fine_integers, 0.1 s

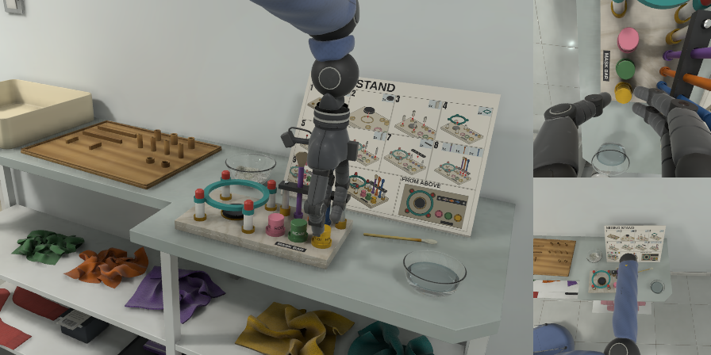R 778 -584 79, 1 0 -100, 91 42 1, 36, tips 0 -30 176, 15 28 178, -15 29 178. Base. Camera 133 -1138 518, 62 68 -40, 75 -66 3
77804,-58430,7886,16828,26461,98,3568,0,-2967,17647,1517,2850,17782,-1517,2851,17793,0,0,0

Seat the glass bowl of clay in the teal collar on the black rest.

77785,-58473,7853,16929,26400,116,3647,0,-3000,17642,1517,2917,17780,-1517,2909,17789,3,3,-3
